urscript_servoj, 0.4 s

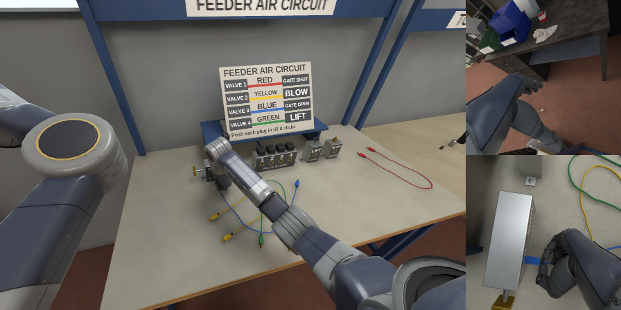R joints 4 55 -37 59 20 -93 143, 652 -81 38, 47 49 -73, -19 -75 -63, 0, tips 16 36 106, 19 58 107, 6 44 67, -10 42 59, -21 40 53. L joints -13 109 76 58 47 98 -111, 487 449 333, 7 -1 -100, 58 -81 5, 96, tips 15 12 123, 21 -106 124, 4 -106 125, -13 -107 122, -28 -104 102. Torso joints 590. Base. Camera 117 -21 603, 75 -20 -63, -25 -97 0
servoj([0.0614, 0.9524, -0.6399, 1.0296, 0.3498, -1.6247, 2.5034]) # right
rq_move(254) # right
set_thumb([0.016, 0.036, 0.106]) # right
set_index([0.019, 0.058, 0.107]) # right
set_middle([0.006, 0.044, 0.067]) # right
set_ring([-0.010, 0.042, 0.059]) # right
set_little([-0.021, 0.040, 0.053]) # right
servoj([-0.2345, 1.8968, 1.3334, 1.0183, 0.8289, 1.7089, -1.9343]) # left
rq_move(0) # left
set_thumb([0.015, 0.012, 0.123]) # left
set_index([0.021, -0.106, 0.124]) # left
set_middle([0.004, -0.106, 0.125]) # left
set_ring([-0.013, -0.107, 0.122]) # left
set_little([-0.028, -0.104, 0.102]) # left
set_torso([0.590])
set_base([0.000, 0.000, 0.0000])

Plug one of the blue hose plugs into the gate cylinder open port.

servoj([0.0616, 0.9541, -0.6381, 1.0365, 0.3486, -1.6302, 2.5053]) # right
rq_move(214) # right
set_thumb([0.017, 0.026, 0.106]) # right
set_index([0.017, 0.067, 0.108]) # right
set_middle([0.006, 0.044, 0.073]) # right
set_ring([-0.010, 0.041, 0.065]) # right
set_little([-0.021, 0.039, 0.059]) # right
